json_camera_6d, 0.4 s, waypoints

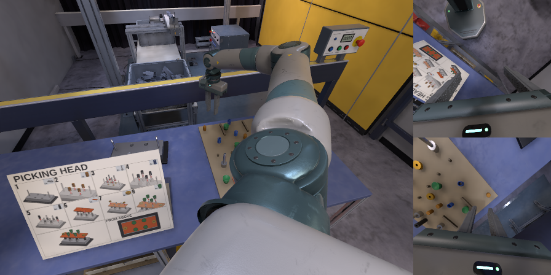R 28 -139 975, 0 71 70, -79 -43 43, 35. L -466 260 236, 0 71 70, -46 62 -63, 128. Base. Head -62 45. Camera 719, 0 -71 -70
{"right": {"position": [0.028, -0.139, 0.975], "rotation": [-0.611, 0.557, -0.563, -0.792, -0.432, 0.432], "gripper": 0.035}, "left": {"position": [-0.466, 0.260, 0.236], "rotation": [0.886, 0.326, -0.329, -0.463, 0.622, -0.631], "gripper": 0.128}, "base": [0.000, 0.000, 0.000], "head": [-1.089, 0.778]}

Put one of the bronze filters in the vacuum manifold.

{"right": {"position": [-0.004, -0.092, 1.004], "rotation": [-0.185, 0.691, -0.699, -0.983, -0.130, 0.131], "gripper": 0.035}, "left": {"position": [-0.466, 0.260, 0.236], "rotation": [0.886, 0.327, -0.328, -0.464, 0.623, -0.630], "gripper": 0.128}, "base": [0.000, 0.000, 0.000], "head": [-1.088, 0.779]}
